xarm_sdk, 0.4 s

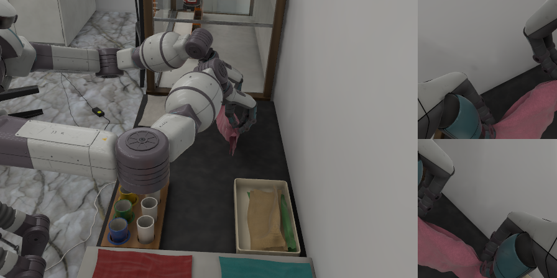R 876 0 150, 1 0 -100, 100 4 1, 0, tips 22 50 152, 30 67 155, 6 63 153. L 885 176 150, 1 0 -100, -100 10 -1, 0, tips 21 -44 154, 28 -63 155, 6 -61 154. Base. Camera 483 -1104 927, 21 79 -58, 97 -22 5
right.set_servo_cartesian([876.0, 0.1, 150.1, 179.2, -0.2, 92.5])
right.set_gripper_position(0)
right.move_thumb(22.1, 49.6, 152.0)
right.move_index(29.7, 67.2, 154.6)
right.move_middle(6.1, 62.6, 152.7)
left.set_servo_cartesian([885.2, 176.4, 149.7, -179.6, -0.1, -95.6])
left.set_gripper_position(0)
left.move_thumb(21.3, -44.2, 153.8)
left.move_index(28.3, -63.2, 155.0)
left.move_middle(6.0, -60.7, 154.5)
base.move(0.0, 0.0, 0.0)

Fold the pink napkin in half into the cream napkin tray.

right.set_servo_cartesian([847.2, -56.2, 166.5, 179.7, -0.2, 88.4])
right.move_thumb(24.6, 72.4, 142.8)
right.move_index(29.1, 50.0, 147.2)
right.move_middle(6.6, 57.0, 149.7)
left.set_servo_cartesian([868.7, 119.6, 166.5, -180.0, -0.5, -99.8])
left.move_thumb(24.6, -74.1, 142.1)
left.move_index(28.7, -42.6, 145.9)
left.move_middle(6.5, -51.2, 149.1)
